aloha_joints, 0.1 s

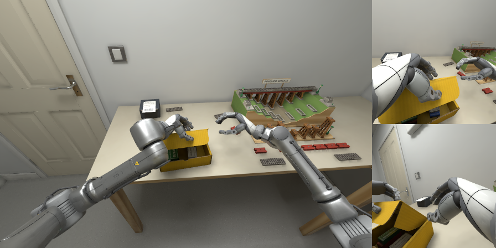R joints 19 38 -12 102 99 -36 -4, 667 -176 996, 11 89 -45, 85 15 51, 32, tips 15 27 134, 25 75 135, 7 75 135, -11 76 131. L joints 34 26 -46 123 14 -72 90, 601 -32 1026, 13 -66 -74, -99 -9 -9, 39, tips 14 -22 134, 25 -77 135, 6 -77 135, -11 -79 131. Torso joints 773. Base. Camera 139 -4 1480, 75 -2 -66, -2 -100 0
[0.601, 0.448, -0.801, 2.147, 0.238, -1.252, 1.566, 0.38, 0.014, -0.022, 0.134, 0.025, -0.077, 0.135, 0.006, -0.077, 0.135, -0.011, -0.079, 0.131, 0.338, 0.669, -0.216, 1.777, 1.736, -0.632, -0.067, 0.31, 0.015, 0.027, 0.134, 0.025, 0.075, 0.135, 0.007, 0.075, 0.135, -0.011, 0.076, 0.131, 0.773, 0.000, 0.000, 0.000]

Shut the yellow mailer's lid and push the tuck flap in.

[0.601, 0.448, -0.802, 2.141, 0.235, -1.246, 1.564, 0.20, 0.015, -0.030, 0.133, 0.025, -0.074, 0.135, 0.006, -0.075, 0.135, -0.011, -0.078, 0.131, 0.339, 0.669, -0.218, 1.777, 1.732, -0.631, -0.064, 0.31, 0.014, 0.027, 0.134, 0.025, 0.075, 0.135, 0.007, 0.074, 0.135, -0.011, 0.075, 0.131, 0.773, 0.000, 0.000, 0.000]
